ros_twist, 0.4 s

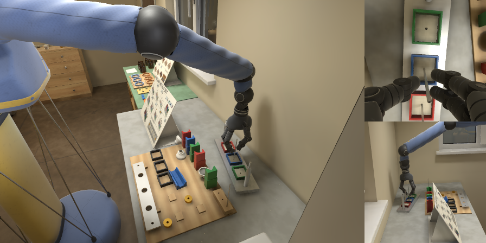R 929 -396 840, -6 -3 -100, -97 23 5, 15, tips 0 -20 177, 15 18 178, -15 18 178. Base. Camera 462 -1011 1471, 27 79 -54, 94 -34 -4

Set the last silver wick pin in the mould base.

twist: {linear: {x: 0.001, y: -0.002, z: 0.105}, angular: {x: 0.00, y: 0.00, z: 0.00}}
gripper: {position: 0.015}
thumb: {thumb_x: 0.000, thumb_y: 0.000, thumb_z: 0.000}
index: {index_x: 0.000, index_y: 0.000, index_z: 0.000}
middle: {middle_x: 0.000, middle_y: 0.000, middle_z: 0.000}
cmd_vel: {linear: {x: 0.000, y: 0.000}, angular: {z: 0.000}}
